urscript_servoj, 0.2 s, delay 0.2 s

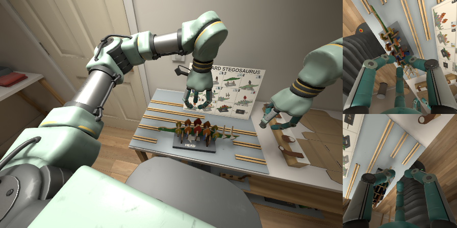R joints 113 44 -105 107 -107 105 14, 473 -225 237, 0 0 -100, -98 -22 0, 24, tips 0 -20 146, 17 10 146, -17 10 146. L joints 98 22 -78 103 -123 126 51, 454 54 264, 0 -3 -100, 97 23 -1, 24, tips 0 21 146, 18 -10 147, -17 -10 146. Torso joints 354. Base. Camera 100 27 586, 62 23 -75, 35 -94 0
servoj([1.9804, 0.7691, -1.8359, 1.8613, -1.8669, 1.8313, 0.2481]) # right
rq_move(212) # right
set_thumb([0.000, -0.020, 0.146]) # right
set_index([0.017, 0.010, 0.146]) # right
set_middle([-0.017, 0.010, 0.146]) # right
servoj([1.7184, 0.3839, -1.3629, 1.7940, -2.1522, 2.1982, 0.8983]) # left
rq_move(211) # left
set_thumb([0.000, 0.021, 0.146]) # left
set_index([0.018, -0.010, 0.147]) # left
set_middle([-0.017, -0.010, 0.146]) # left
set_torso([0.354])
set_base([0.000, 0.000, 0.0000])

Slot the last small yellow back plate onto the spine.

rq_move(211) # right
set_index([0.017, 0.010, 0.147]) # right
servoj([1.7273, 0.3913, -1.3646, 1.7943, -2.1457, 2.2046, 0.8895]) # left
set_index([0.018, -0.010, 0.146]) # left
set_base([0.000, 0.000, -0.0001])
